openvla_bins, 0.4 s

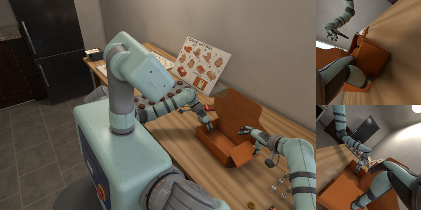R 360 152 792, -14 50 86, -38 -83 42, 81, tips 13 -12 103, 18 86 105, 3 89 106. L 263 127 1046, 37 74 57, -46 -39 80, 3, tips 12 -37 101, 18 -52 104, 4 -53 107. Base. Camera 757, 0 -79 -61

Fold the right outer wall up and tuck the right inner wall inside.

128 128 127 128 127 131 255 128 129 128 128 128 128 128 128 128 128 128 128 129 128 128 2 128 128 128 128 128 128 128 128 128 128 128 128
